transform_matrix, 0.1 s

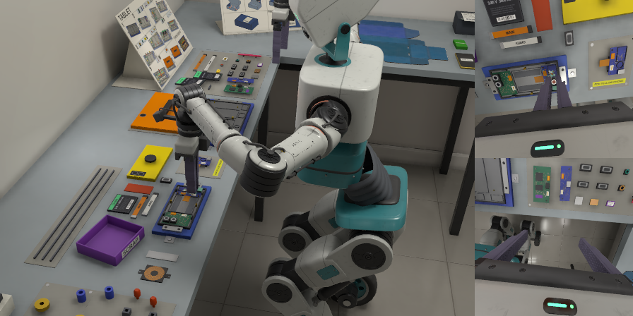R 285 -360 964, 0 0 -100, 0 -100 0, 128. L 367 345 852, -1 0 -100, 7 -100 -1, 12. Base. Camera -58 1503 1726, 21 -82 -54, -96 -26 2
right matrix: 1.000 0.000 0.000 0.285 0.000 -1.000 0.000 -0.360 0.000 0.000 -1.000 0.964; gripper: 0.128
left matrix: 0.998 0.066 -0.006 0.367 0.066 -0.998 0.005 0.345 -0.006 -0.005 -1.000 0.852; gripper: 0.012
base: 0.000 0.000 0.000

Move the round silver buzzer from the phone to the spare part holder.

left matrix: 0.998 0.067 -0.007 0.367 0.067 -0.998 0.004 0.345 -0.007 -0.004 -1.000 0.858; gripper: 0.010
